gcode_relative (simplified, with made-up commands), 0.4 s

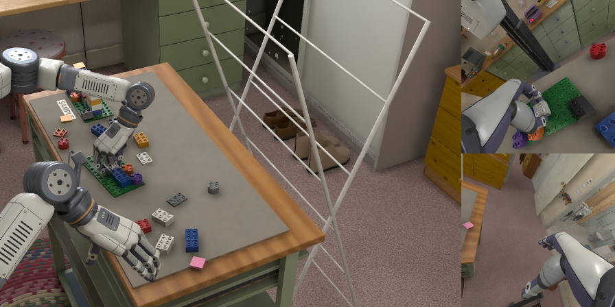R 615 -107 295, 0 0 -100, 100 0 0, 96, tips 15 -12 123, 21 106 124, 4 106 125, -13 107 122, -28 104 102. L 438 485 39, 2 2 -100, 72 69 3, 26, tips 15 -25 124, 24 -66 125, 6 -66 125, -10 -41 60, -22 -40 55. Base. Camera 855 -947 1214, -5 79 -61, 100 9 4

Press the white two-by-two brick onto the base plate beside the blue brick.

T2 G91 G1 X0.0 Y-0.1 Z-9.0 A0.0 B0.0 C0.0 S10.2
T2 M100 (thumb) 0.8 -7.7 -5.0
T2 M100 (index) -0.5 3.6 -1.6
T2 M100 (middle) 0.0 3.6 -1.6
T2 M100 (ring) -0.2 -1.2 -3.3
T2 M100 (little) -0.2 -1.4 -2.4
